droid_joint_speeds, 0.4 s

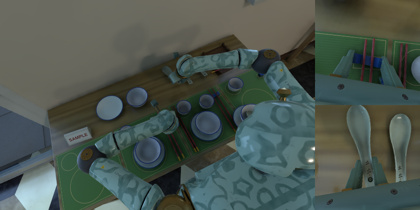R joints 113 14 -99 81 98 -84 85, 674 -30 45, 39 5 -92, 17 -98 2, 20. L joints 104 42 -97 132 -159 100 57, 513 130 19, 47 -5 -88, -11 -99 0, 52. Torso joints 135. Base. Camera 212 209 784, 44 -10 -89, -40 -91 -9

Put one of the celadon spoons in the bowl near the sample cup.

[0.19, 0.33, 0.09, 0.62, 0.39, -0.24, -0.41, 1.00, 0.13, -0.09, -0.15, -0.01, 0.02, 0.05, 0.29, 0.61, -0.001, 0.000, 0.000, 0.000]
